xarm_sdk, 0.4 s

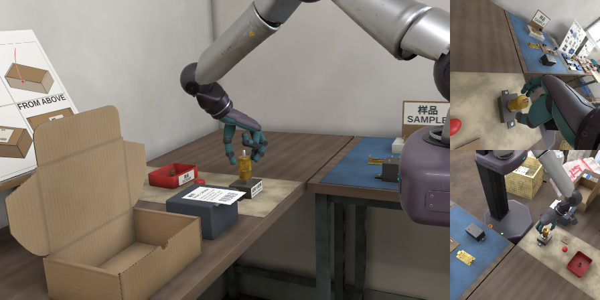R 556 -281 96, 0 0 -100, -70 -72 0, 44, tips 13 17 124, 24 76 125, 7 76 125, -10 42 58, -21 39 54. Base. Camera 93 828 431, 41 -88 -25, -91 -41 -6
arm.set_servo_cartesian([556.3, -281.0, 95.7, 179.9, 0.1, -44.0])
arm.set_gripper_position(385)
arm.move_thumb(13.0, 17.4, 124.2)
arm.move_index(24.2, 75.8, 125.3)
arm.move_middle(6.6, 76.0, 125.1)
arm.move_ring(-9.8, 41.6, 58.5)
arm.move_little(-21.4, 39.4, 53.7)
base.move(0.0, 0.0, 0.0)

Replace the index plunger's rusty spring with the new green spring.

arm.set_servo_cartesian([599.4, -280.9, 151.9, 181.5, -4.2, -34.1])
arm.set_gripper_position(375)
arm.move_thumb(15.0, 18.4, 124.2)
arm.move_index(23.9, 75.7, 125.2)
arm.move_middle(6.5, 75.5, 125.0)
arm.move_ring(-9.8, 40.6, 65.5)
arm.move_little(-21.3, 39.1, 57.4)
base.move(-0.1, 0.0, 0.0)
